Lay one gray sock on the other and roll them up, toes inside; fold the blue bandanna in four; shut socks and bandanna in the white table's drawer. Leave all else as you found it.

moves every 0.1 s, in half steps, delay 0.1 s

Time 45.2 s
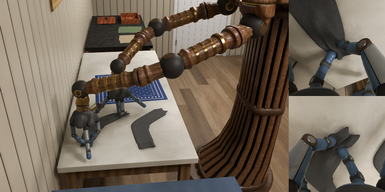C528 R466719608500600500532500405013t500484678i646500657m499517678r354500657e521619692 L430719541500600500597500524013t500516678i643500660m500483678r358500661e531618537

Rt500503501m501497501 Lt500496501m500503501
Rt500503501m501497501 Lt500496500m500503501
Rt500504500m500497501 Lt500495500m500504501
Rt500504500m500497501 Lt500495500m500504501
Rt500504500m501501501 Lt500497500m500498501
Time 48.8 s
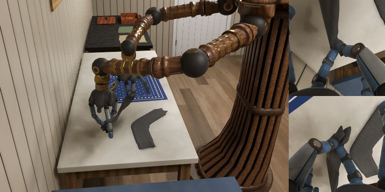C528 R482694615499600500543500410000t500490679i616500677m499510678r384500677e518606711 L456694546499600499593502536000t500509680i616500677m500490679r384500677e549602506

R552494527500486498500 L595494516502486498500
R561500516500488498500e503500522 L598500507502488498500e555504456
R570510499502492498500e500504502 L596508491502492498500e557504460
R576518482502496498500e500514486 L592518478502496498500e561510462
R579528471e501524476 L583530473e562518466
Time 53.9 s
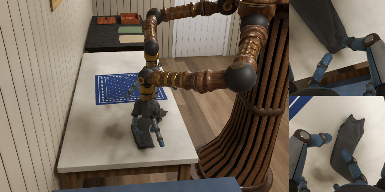C528 R510696620501600501525501403040t500471679i646500657m500530679r354500657e520609721 L504705542500600500588500547040t500530679i646500658m500470679r355500659e585607483

R468496545502536500500 L510484529
R465498543502536500500 L510484527
R466498545502536500500 L510488529
R466498545502534500500e505498526 L510490529
R468498545502534498500 L510488533
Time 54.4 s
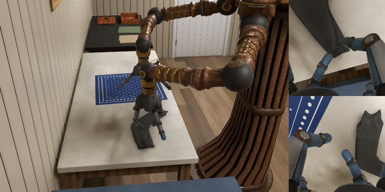C528 R500696632502600502490502401040t500471679i646500657m500530679r354500657e521610731 L506701550500600500589500547040t500530679i646500658m500470679r355500659e583606483

R468498545502536498500 L513490539500498500500e477498511
R466498545502536500500 L516492546500494500500
R466496545502536500500 L518496556498492502500
R468496545502536500500 L518500560498492502500
R468498545502534500500 L520500562498492502500
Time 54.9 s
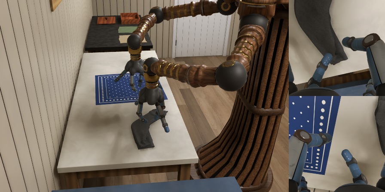C528 R490695644505600502456504410040t500471679i646500657m500530679r354500657e524611738 L509700562499600499586502551040t500530679i646500658m500470679r355500659e579607486

R466498545502534500500e507498519 L520502560498492502500e465514523
R466496545502536502500e506496517 L518502562500492502500e463514525
R466496545502536502500e506500517 L520500562500490500500e463518527
R468498545502536500500e506504513 L520502560498490500500
R468498545502536500500e506504513 L518502560498492502500
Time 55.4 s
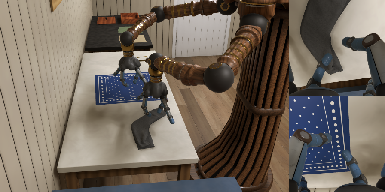C528 R480695656506600502428506431040t500471679i646500657m500530679r354500657e526611745 L514700579498600497581504558040t500530679i646500658m500470679r355500659e570611492

R468496545500534500500e506502513 L520502562498492502500
R466496545500534500500e506502511 L520502560498492502500
R466496545502536500500e503504506 L520502562500492502500
R468498545502536500500e503500508 L520502562500492502500
R467498543502536500500 L518502560498492502500
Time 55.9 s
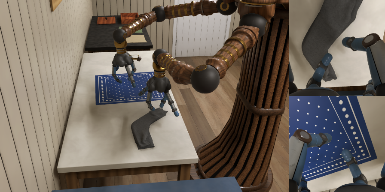C528 R470695669508600501409508460040t500471679i646500657m500530679r354500657e528611750 L519702596496600496576506565040t500530679i646500658m500470679r355500659e559617501

R466496545502536500500 L518502560498490502500
R468498545502534500500 L520502560498490502500
R468496545502534500500 L520502560498492502500e462520549
R468496545502536500500 L520502560498492502500e462518551
R472496536502530502500 L516502548500494502500e473518542
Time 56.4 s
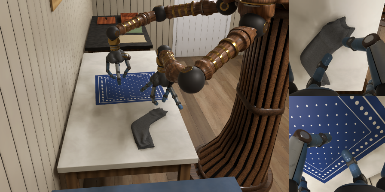C528 R460694681509600500401509494040t500471679i646500657m500530679r354500657e529611752 L524702612494600494569508571040t500530679i646500658m500470679r355500659e549624514

R488498516 L509502525
R500498502500502502500 L504500503500500500500
hold
L502498498
hold
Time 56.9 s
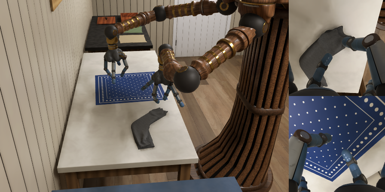C528 R457694684509600500400509504040t500471679i646500657m500530679r354500657e530611753 L525703617494600493568509573040t500530679i646500658m500470679r355500659e545626519

R502498500
R502496500
hold
hold
hold
L494538489
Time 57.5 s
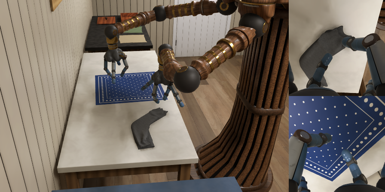C528 R457694684508600500400509504040t500471679i646500657m500530679r354500657e530611753 L525703617494600494568509573040t500530679i646500658m500470679r355500659e545626519

L489576477e523528489
L492574483e519528493
R502498498 L499552494r498500498e510522501
L502526500
L502508500
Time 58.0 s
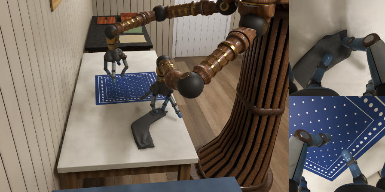C528 R457694684509600500400509504040t500471679i646500657m500530679r354500657e530611753 L524718614494600494568508573039t500529678i646500658m500470679r356500659e549632518

hold
hold
Lt500499501m500503500r498500498
Lt500496501m500505500
hold
Lt500496501m500505500
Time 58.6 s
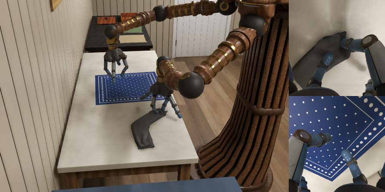C528 R457694684509600500400509504040t500471679i646500657m500530679r354500657e530611753 L524718614494600494568508573032t500524678i646500658m500473679r357500660e550632518

Lt500496501m500505500
Lt500496501m500505500
Lt500496500m500506499
Lt500496500m500506499
Lt500496501m500506500
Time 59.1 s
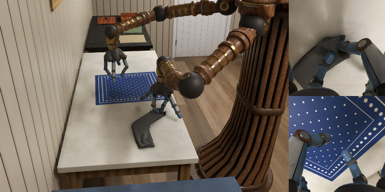C528 R457694684509600500400509504040t500471679i646500657m500530679r354500657e530611753 L523718614494600494568509573017t500516678i646500658m500480679r357500660e550632518

Lt500496501m500505500
Lt500496500m500505500
Lt500495500m500506500
Lt500495500m500506500
Lt500495500m500501499
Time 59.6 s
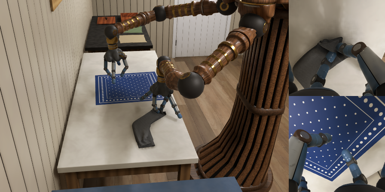C528 R457694684508600500400509504040t500471679i646500657m500530679r354500657e530611753 L523718614494600493568509573004t500509679i646500658m500486680r357500660e549632518

Lt500493500
Lt500493500m500504498
Lt500496497i499500501m500510496r499500499
Lt500494494i495500504m500516493r502500502
Lt500492493i490500508m500519491r507500505
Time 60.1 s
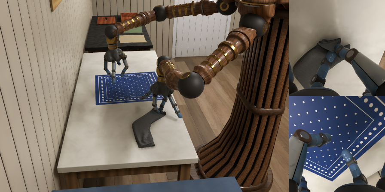C528 R457694684508600500400508504040t500471679i646500657m500530679r354500657e530611753 L524718614494600493568509573000t500505681i645500658m500486680r358500661e549632518

Li492500506r508500507
Li492500506r508500506
Li492500506r504500503
Li492500505r504500503
Li492500505r503500502
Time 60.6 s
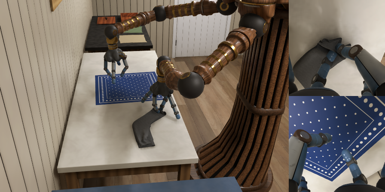C528 R457694684509600500400509504040t500471679i646500657m500530679r354500657e529611753 L523718614494600493568509573000t500507680i632500669m500488680r368500669e549632518

Li492500505
Li491500505
L502496500504498497500i494500503
L495474493513498488500
L488460483521500479500i497500501
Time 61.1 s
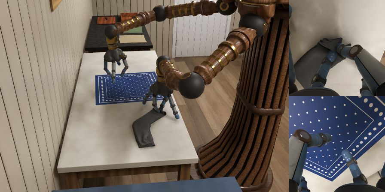C528 R457694684509600500400509504040t500471679i646500657m500530679r354500657e530611753 L523717614496600496568506573000t500508680i620500675m500488680r373500673e550632517

L483464478525500477500i496500501
L478474475525500477500i496500501
L476484473525500477500i498500501e531502474
L474492473525500477500e526506480
L472502469525500478500
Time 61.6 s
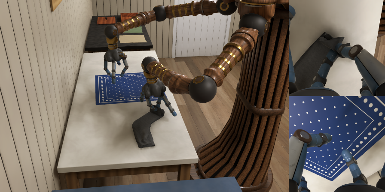C528 R457694684508600500400508504040t500471679i646500657m500530679r354500657e530611753 L518710608518597519566474571000t500508680i616500677m500489680r373500673e559631507

L471512467523500479500
L471524467523500477500
L476528473522500481500
L486516486513498490500
L497504496
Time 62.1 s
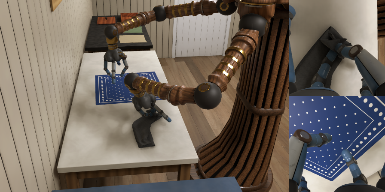C528 R457694684508600500400508504040t500471679i646500657m500530679r354500657e530611753 L511714600536585539558447562000t500508680i615500677m500489680r373500673e565638506

hold
hold
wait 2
Lr497500498
Lt500494495i506500497m500509494r495500496
Lt500508498i517500491m500496497r490500493
